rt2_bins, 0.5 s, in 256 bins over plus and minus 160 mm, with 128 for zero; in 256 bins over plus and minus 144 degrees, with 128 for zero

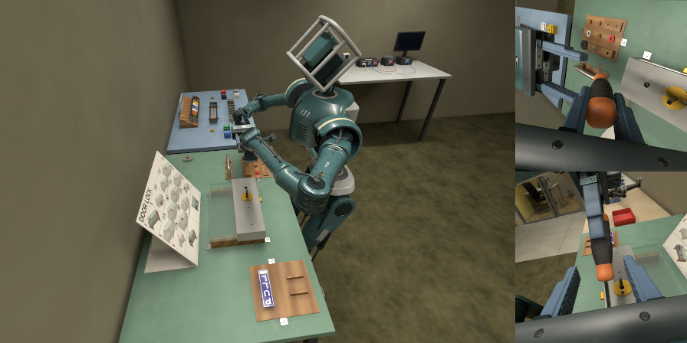R 347 6 274, -5 96 -26, 100 5 1, 56. L 347 75 285, -2 -70 -72, 0 72 -70, 28. Base. Camera 429 1019 887, -10 -80 -59, -99 13 -1

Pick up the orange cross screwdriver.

0 105 98 120 117 107 146 125 130 129 127 133 127 128 255 128 128 128
